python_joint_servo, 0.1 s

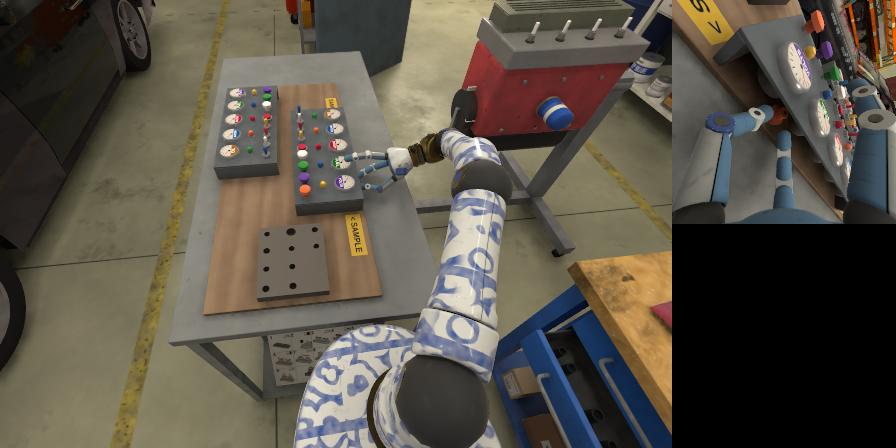R joints 31 74 19 49 42 88 -63, 643 -20 906, 3 91 -41, 87 18 46, 70, tips 0 -23 147, 71 41 146, -20 12 147. Torso joints 526. Base. Camera 14 140 1542, 60 -9 -80, -14 -99 0
arm.servo_j([0.540, 1.297, 0.330, 0.850, 0.729, 1.535, -1.101])
arm.gripper.move(0.070)
arm.move_thumb(0.000, -0.023, 0.147)
arm.move_index(0.071, 0.041, 0.146)
arm.move_middle(-0.020, 0.012, 0.147)
torso.move(0.526)
base.move(0.000, 0.000, 0.000)

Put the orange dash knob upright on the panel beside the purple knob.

arm.servo_j([0.538, 1.291, 0.331, 0.865, 0.730, 1.526, -1.104])
arm.gripper.move(0.069)
arm.move_thumb(0.000, -0.022, 0.147)
